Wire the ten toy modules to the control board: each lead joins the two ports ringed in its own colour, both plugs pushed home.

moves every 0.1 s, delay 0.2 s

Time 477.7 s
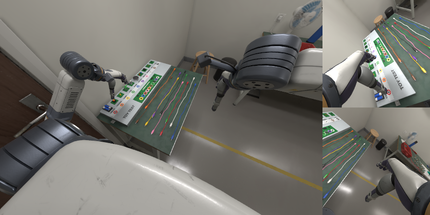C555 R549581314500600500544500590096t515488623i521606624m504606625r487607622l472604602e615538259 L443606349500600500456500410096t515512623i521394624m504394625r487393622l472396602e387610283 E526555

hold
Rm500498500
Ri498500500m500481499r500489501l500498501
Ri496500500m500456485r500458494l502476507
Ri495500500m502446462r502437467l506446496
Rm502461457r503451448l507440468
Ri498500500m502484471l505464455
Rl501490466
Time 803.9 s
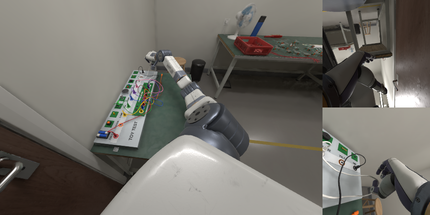C549 R477609459493582557420461547010t517529606i518565608m506544575r490540567l478539560e537597352 L447679178456430556470453417096t515512623i521394624m504394625r487393622l472396602e488623140 E445548

hold
R500500500
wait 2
R500501500499501500500t499489501i498512500
R500503501498502499500t498483509i497522513
R499506502497502499500t498480515i498521516
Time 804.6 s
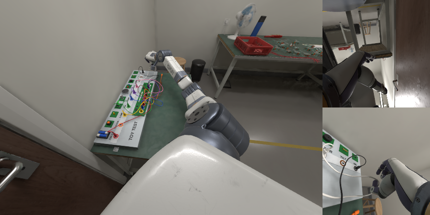C549 R477609458493582557421461547014t517526607i517568608m506544575r490540566l478539560e538597351 L447679178456430556470453417096t515512623i521394624m504394625r487393622l472396602e488623140 E445548

R499508503495503500500t499485514
R500511504494503501500
R501512506493504501500
R501514506493504500500
R500513506492505500500
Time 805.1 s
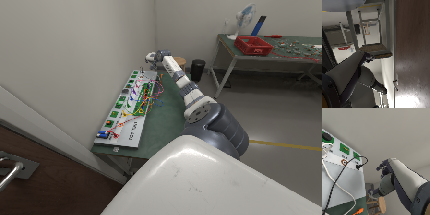C549 R477612459496586551423465553047t515504623i515589624m506544575r490540566l478539560e535596352 L447679178456430556470453417096t515512623i521394624m504394625r487393622l472396602e488623140 E445548

R500514506492505500500
R500512506493504500500
R500512505494504500500
R500510505495503500500
R500507504496503500500
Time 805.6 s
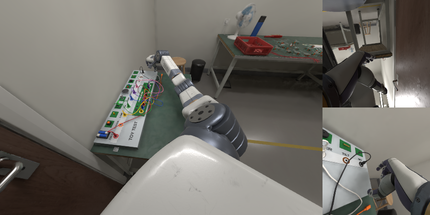C549 R477620462499592539427472563047t515504623i515589624m506544575r490540566l478539560e527592355 L447679178456430556470453417096t515512623i521394624m504394625r487393622l472396602e488623140 E445548

R500504502497502500500
R500502501
R500500500
R500498500
R500497499
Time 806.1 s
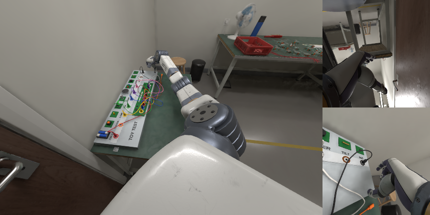C549 R477622463500594535429475566047t515504623i515589624m506544575r490540566l478539560e524590356 L447679178456430556470453417096t515512623i521394624m504394625r487393622l472396602e488623140 E445548

R500495498
R500492497
R500487497
R500482496
R499478495
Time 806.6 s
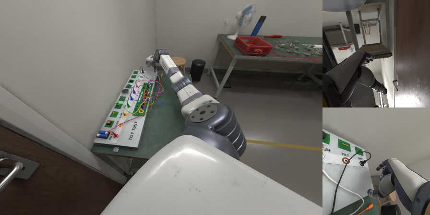C549 R477619462500594535429475566047t515504623i515589624m506544575r490540566l478539560e526591356 L447679178456430556470453417096t515512623i521394624m504394625r487393622l472396602e488623140 E445548

R499476493
R499475493
R500476494
R500479495
R499483496
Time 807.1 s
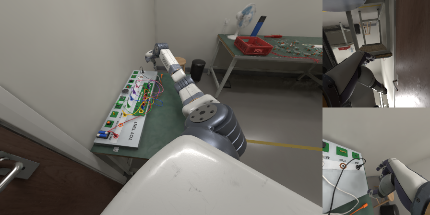C549 R477607459500594535429475566047t515504623i515589624m506544575r490540566l478539560e528589356 L447679178456430556470453417096t515512623i521394624m504394625r487393622l472396602e488623140 E445548

R499488497
R499493498
R500497499
hold
hold
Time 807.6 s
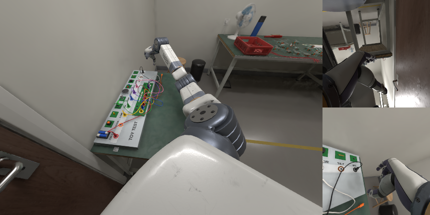C549 R477602458500594535429475566047t515504623i515589624m506544575r490540566l478539560e529588357 L447679178456430556470453417096t515512623i521394624m504394625r487393622l472396602e488623140 E445548

hold
R504501498t500505495i500492489
R510502494499500501500t501511487i501488484
R519505488496500501500t500510484i501490486
R526509483493499502500t500509488i501491494
R530516479488499504500t501509495i501491499
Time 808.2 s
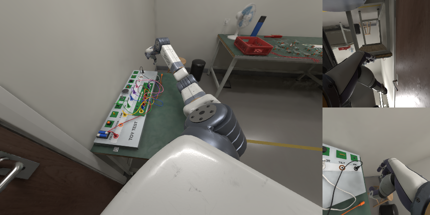C549 R479602456499594534429475566032t516514615i516578611m506544575r490540566l478539560e531589356 L447679178456430556470453417096t515512623i521394624m504394625r487393622l472396602e488623140 E445548

R532521477483499506500t501506499i501495500
R532524475480499506500i500497500
R531525475480498506500
R530527476480498506500
R528527477481498506500t500502500
